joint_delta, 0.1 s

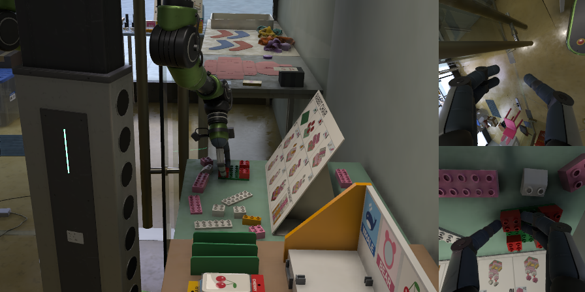R joints 4 -19 82 -17 -98 -10, 220 -281 791, 6 -14 -99, 98 21 3, 31, tips 0 -25 144, 12 22 146, -12 23 146. L joints -12 -28 119 0 -99 0, 336 167 967, 52 -11 -85, -83 18 -53, 41, tips 0 29 145, 12 -28 147, -12 -28 147. Torso joints 830. Base. Camera -1147 -645 1436, 89 25 -37, 27 -96 2

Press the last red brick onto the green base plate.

R511498533500467497501t500499500i500502500m500502500 L500500500500500500501t500500500i500499500m500499500 B500500500
